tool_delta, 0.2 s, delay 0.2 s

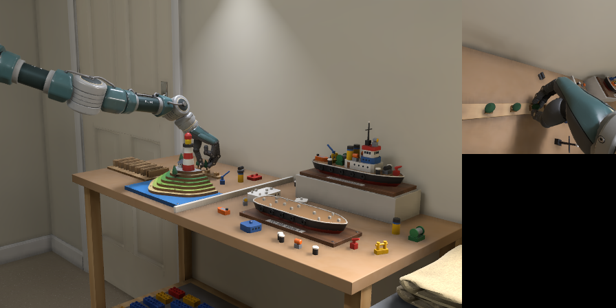R -84 438 1855, -1 100 2, 98 0 22, 8, tips 15 33 124, 24 56 125, 7 55 125, -10 41 57, -21 40 52. Base. Camera 1279, 0 21 98, 100 0 0

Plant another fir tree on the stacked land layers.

R500500471500500500492t501512496i499493498m499495498r499500499l500500500 B500500500
